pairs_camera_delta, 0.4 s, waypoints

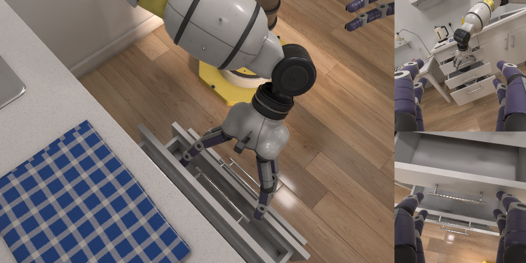R 75 128 795, -34 75 57, -81 -54 22, 202, tips 29 -117 235, 29 116 235, -29 117 235, -29 -117 235. L 472 -239 713, -79 60 -10, -51 -56 65, 202, tips 29 117 235, 29 -117 234, -29 -117 234, -29 117 234. Camera 985, 3 -42 -91

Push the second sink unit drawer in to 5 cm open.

R: position x=-20 y=+18 z=-9 rotation rx=-0.5 ry=-0.6 rz=-0.7 thumb thumb_x=+0 thumb_y=+0 thumb_z=+0 index index_x=+0 index_y=+2 index_z=-1 middle middle_x=+0 middle_y=+0 middle_z=+0 ring ring_x=+0 ring_y=+0 ring_z=+0 | L: position x=+0 y=+0 z=+0
